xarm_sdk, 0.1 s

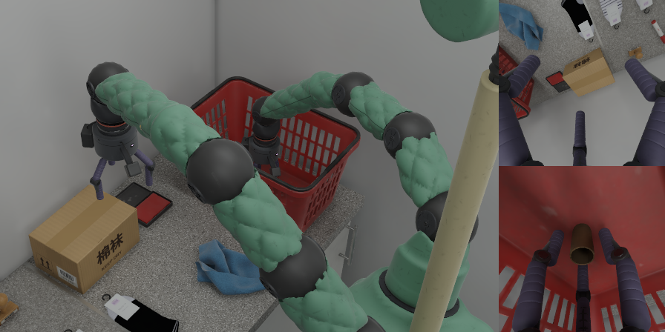R 615 -429 44, 0 0 -100, 9 100 0, 49. L 609 109 448, 0 0 -100, 0 100 0, 102. Camera -218 888 1517, 41 -61 -67, -82 -58 3
right.set_servo_cartesian([615.4, -429.0, 44.4, 179.8, 0.1, 175.0])
right.set_gripper_position(408)
left.set_servo_cartesian([609.2, 109.2, 447.7, 179.9, -0.1, 180.0])
left.set_gripper_position(850)

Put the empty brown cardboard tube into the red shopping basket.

right.set_servo_cartesian([614.8, -428.6, 101.9, 179.7, 0.0, 175.0])
right.set_gripper_position(558)
left.set_servo_cartesian([608.8, 109.5, 447.9, 180.0, -0.1, 180.0])
